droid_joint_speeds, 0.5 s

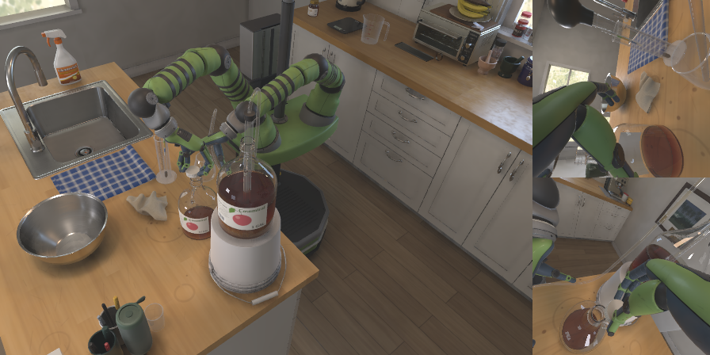R joints 43 10 -18 61 29 100 -100, 375 -691 291, 0 0 -100, 74 68 0, 38, tips 15 14 146, 23 67 144, 6 67 144. L joints -65 68 16 53 5 27 -81, 299 -606 166, 42 -49 -76, 68 73 -9, 118, tips 15 37 136, 23 -122 137, 6 -121 137. Torso joints 393. Camera 1195 -1095 1125, -55 47 -69, 61 79 5

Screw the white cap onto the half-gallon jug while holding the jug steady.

[0.00, 0.00, 0.00, 0.00, 0.00, 0.00, 0.00, 0.80, 0.000, 0.000, 0.000, 0.000, 0.000, 0.000, 0.000, 0.000, 0.000, -0.05, 0.00, -0.05, 0.02, -0.10, -0.12, -0.07, 0.00, 0.000, 0.000, 0.000, 0.000, 0.000, 0.000, 0.000, 0.000, 0.000, 0.000]
